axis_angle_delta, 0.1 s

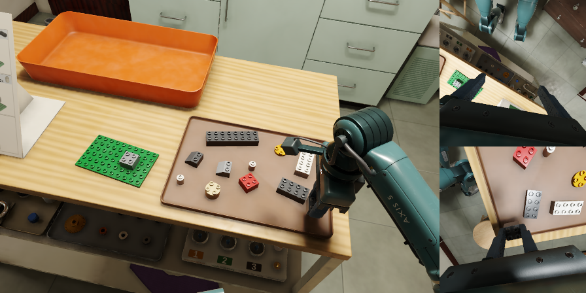R 302 -477 68, 1 0 -100, 93 -36 1, 30. L 332 119 217, 0 0 -100, 0 100 0, 110. Base. Camera 57 -202 589, 61 -17 -78, -19 -98 7

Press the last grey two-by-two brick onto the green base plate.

right position: 2.1 3.9 1.4; rotation: -0.01 0.11 -0.99 0.8; gripper: 0.0
left position: 0.0 0.0 0.0
base: 0.0 0.0 0.0
